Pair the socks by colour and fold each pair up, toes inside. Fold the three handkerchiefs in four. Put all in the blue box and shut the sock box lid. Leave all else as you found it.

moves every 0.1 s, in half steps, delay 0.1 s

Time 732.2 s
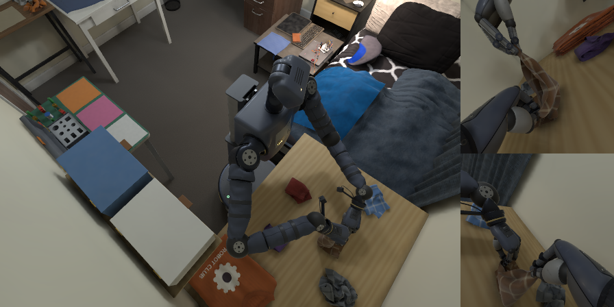C565 R611786283518598495595482475000t514543625i522549625m506550627r487547622l473549609e502745267 L630820295485594468540535585000t513445618i519442626m502448624r488451621l472449609e625784405

R508484507 L515458523501486498500
R509482508500500497500 L515454526501482498500
R509478508 L516452527503478500500r500501500
R509478508498500496500 L518452531503476500500
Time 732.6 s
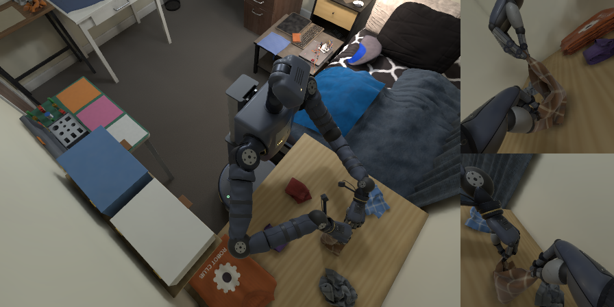C565 R613782284519598495595480475000t514543625i522549625m506550627r487547622l473549609e504744267 L633810300490594468529533590000t515445618i522442626m503448624r488451621l472449609e628784412

R509480511 L520452535502476501500
R511480512500500497500 L520452538502476501500
R512478513500500497500 L523450541501474498500
R512476513498500496500 L524450542501474498500
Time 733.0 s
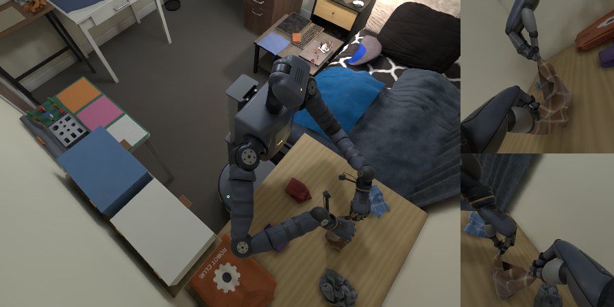C565 R615778286522597494594478475000t514543625i522549625m506550627r487547622l473549609e506744266 L637801307495595468514532594000t515445618i522442626m503449624r488452621l472449609e630785419

R513476516 L524450542503474500500
R514478517500500497500 L525450545503474500500
R516480519498500496500 L526450546503472500500
R517478523498500496500 L523450546500476500500
